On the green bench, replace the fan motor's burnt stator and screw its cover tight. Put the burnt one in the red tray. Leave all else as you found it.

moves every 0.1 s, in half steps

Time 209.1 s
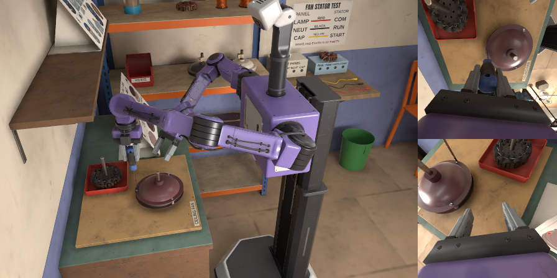C533 R446720561453571447425500567066e509654660 L429687513500600498599500487033e500629468

L500504502502640500500
L500504502502632500500
L500498500502592500500
L500490500502540498500
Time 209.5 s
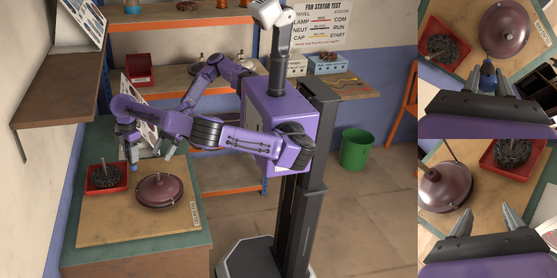C533 R446720561453571447425500567066e509654660 L429687513498600499567500426033e500629467

L500490500500464498500
L502490502500404498500
L502496500498368500500
L502498500500358500500
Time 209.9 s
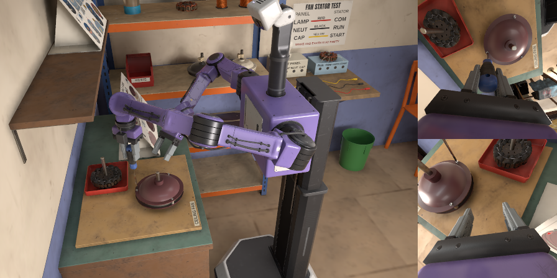C533 R446720561453571447425500567066e509654660 L429686513500600499593500462033e500628468

L502500498500356500500
L500500500500354500500
L500498500498354500500
L502498502498356500500e500496506
